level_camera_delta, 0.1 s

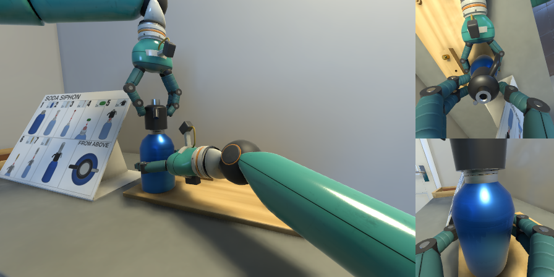R -126 118 407, -77 17 61, 62 0 78, 72, tips 0 -45 145, 12 43 146, -12 45 146. L -124 -10 403, 0 100 0, -76 0 -65, 47, tips 0 32 145, 12 -32 146, -12 -32 146. Base. Head 23 8. Camera 196, 0 15 99, 100 0 0

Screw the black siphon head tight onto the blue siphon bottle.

R500500500500500500485t500532493i500474496m500472496 L500489500500491501506t500503500i500496500m500496500 E499500
